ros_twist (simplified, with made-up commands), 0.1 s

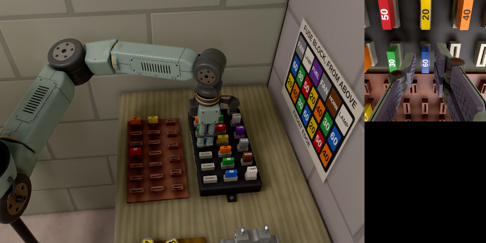R 713 210 82, 0 0 -100, 1 -100 0, 24. Base. Camera 587 -424 823, 7 68 -73, 100 -9 1

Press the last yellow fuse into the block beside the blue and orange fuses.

twist: {linear: {x: -0.051, y: 0.035, z: 0.135}, angular: {x: 0.00, y: 0.00, z: 0.00}}
gripper: {position: 0.024}
cmd_vel: {linear: {x: 0.000, y: 0.000}, angular: {z: 0.00}}
